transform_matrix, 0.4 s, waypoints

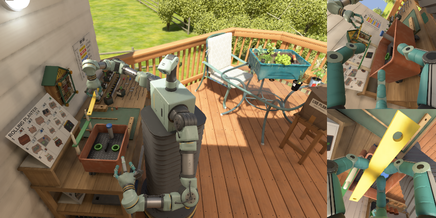R 424 -382 1207, 0 0 -100, -90 43 0, 26, tips 0 -32 133, 10 7 132, -17 9 130. L 390 154 1076, -12 -99 0, -86 10 -50, 67, tips 0 42 146, 36 -21 147, -36 -21 146. Base. Camera 478 867 1999, -34 -72 -61, -91 42 1
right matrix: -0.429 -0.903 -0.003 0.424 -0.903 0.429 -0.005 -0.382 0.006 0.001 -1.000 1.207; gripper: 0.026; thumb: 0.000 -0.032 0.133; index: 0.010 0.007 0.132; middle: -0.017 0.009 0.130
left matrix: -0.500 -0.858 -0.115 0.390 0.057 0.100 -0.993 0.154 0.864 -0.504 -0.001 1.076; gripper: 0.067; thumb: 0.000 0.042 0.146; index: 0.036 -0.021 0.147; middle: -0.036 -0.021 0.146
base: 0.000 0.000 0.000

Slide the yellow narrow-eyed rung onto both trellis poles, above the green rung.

right matrix: -0.392 -0.920 -0.002 0.484 -0.920 0.392 0.003 -0.290 -0.002 0.003 -1.000 1.213; gripper: 0.011; thumb: 0.000 -0.025 0.129; index: 0.009 0.000 0.129; middle: -0.018 0.007 0.129
left matrix: -0.502 -0.857 -0.112 0.390 0.053 0.099 -0.994 0.154 0.863 -0.505 -0.004 1.077
